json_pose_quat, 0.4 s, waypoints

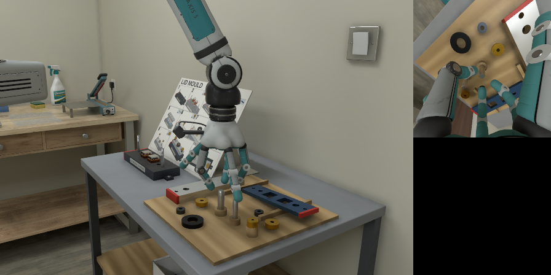R 370 -416 90, 0 0 -100, 89 -45 0, 37, tips 0 -27 146, 113 -36 129, 16 21 146, -15 22 147, -109 -35 133. Base. Camera -347 -787 413, 84 48 -26, 50 -87 1
{"arm": {"position": [0.370, -0.416, 0.090], "rotation": [0.001, -0.852, -0.524, 0.002], "gripper": 0.037, "thumb": [0.000, -0.027, 0.146], "index": [0.113, -0.036, 0.129], "middle": [0.016, 0.021, 0.146], "ring": [-0.015, 0.022, 0.147], "little": [-0.109, -0.035, 0.133]}, "base": [0.000, 0.000, 0.000]}

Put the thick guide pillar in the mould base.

{"arm": {"position": [0.370, -0.415, 0.085], "gripper": 0.033, "thumb": [0.000, -0.024, 0.147], "index": [0.114, -0.037, 0.128], "middle": [0.014, 0.019, 0.146], "ring": [-0.013, 0.019, 0.147], "little": [-0.113, -0.036, 0.129]}}
